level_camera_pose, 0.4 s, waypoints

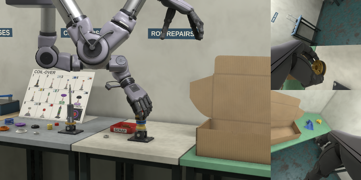R 147 23 1426, 0 100 0, 99 0 11, 96, tips 15 -12 123, 26 105 124, 5 106 125, -16 106 122, -40 102 103. L 19 373 1858, 28 95 14, -43 0 90, 39, tips 14 -21 124, 23 -74 125, 5 -75 126, -13 -68 122, -33 -69 109. Base. Camera 1286, 0 14 99, 100 0 0
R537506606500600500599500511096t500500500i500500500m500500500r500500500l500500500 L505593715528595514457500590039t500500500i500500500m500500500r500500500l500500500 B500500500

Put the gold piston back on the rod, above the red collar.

R537506607500600500599500511096 L506575733527595516450500586024t503476494i499514497m500510497
